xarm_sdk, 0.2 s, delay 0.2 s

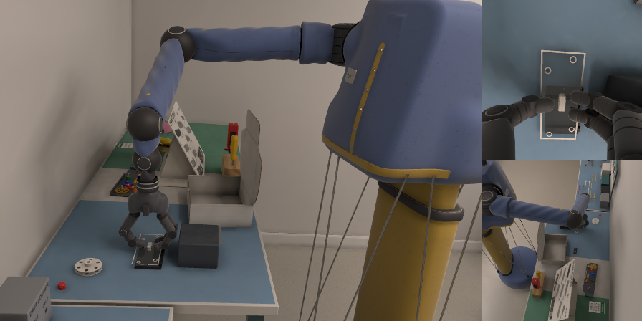R 736 -14 21, -4 1 -100, -98 21 4, 23, tips 0 -23 159, 15 22 160, -15 22 160. Camera 839 1090 666, -29 -90 -32, -96 28 8
arm.set_servo_cartesian([735.5, -13.6, 21.2, 177.6, 0.0, -102.1])
arm.set_gripper_position(128)
arm.move_thumb(0.0, -23.4, 158.9)
arm.move_index(15.2, 22.1, 160.1)
arm.move_middle(-15.2, 21.9, 159.8)

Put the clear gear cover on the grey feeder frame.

arm.set_servo_cartesian([734.6, -13.5, 18.3, 177.6, 0.0, -102.1])
arm.set_gripper_position(83)
arm.move_thumb(0.0, -18.8, 158.8)
arm.move_index(15.2, 17.6, 160.1)
arm.move_middle(-15.2, 17.4, 159.8)
